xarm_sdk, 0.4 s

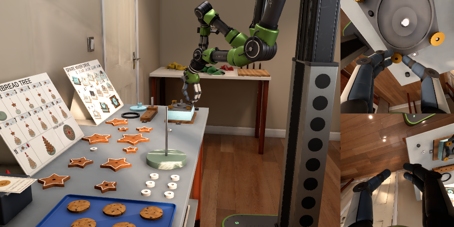R 346 -427 1163, 3 -4 -100, 29 96 -3, 27, tips 0 -23 145, 12 21 146, -12 21 146. L 418 -170 938, -1 0 -100, 77 -64 -1, 18, tips 0 19 145, 12 -16 147, -12 -17 147. Base. Camera 445 1555 1302, 4 -97 -25, -100 -5 1
right.set_servo_cartesian([346.4, -426.8, 1163.2, -178.3, 2.2, 163.2])
right.set_gripper_position(179)
right.move_thumb(0.0, -22.7, 145.3)
right.move_index(11.5, 21.0, 146.3)
right.move_middle(-11.5, 21.0, 146.5)
left.set_servo_cartesian([417.8, -169.7, 938.5, -179.5, 0.4, 50.3])
left.set_gripper_position(124)
left.move_thumb(0.0, 18.6, 145.0)
left.move_index(11.5, -16.5, 147.0)
left.move_middle(-11.5, -17.3, 147.1)
base.move(0.0, 0.0, 0.0)

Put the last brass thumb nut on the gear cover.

right.set_servo_cartesian([346.4, -427.1, 1163.0, -178.3, 2.2, 163.2])
right.set_gripper_position(182)
right.move_thumb(0.0, -22.9, 145.4)
right.move_index(11.5, 21.1, 146.2)
right.move_middle(-11.5, 20.6, 146.2)
left.set_servo_cartesian([420.3, -169.7, 939.4, -173.8, 0.0, 78.6])
left.set_gripper_position(143)
left.move_thumb(0.0, 20.2, 144.9)
left.move_index(11.5, -16.9, 146.1)
left.move_middle(-11.5, -17.8, 146.2)
base.move(0.0, -0.1, 0.0)
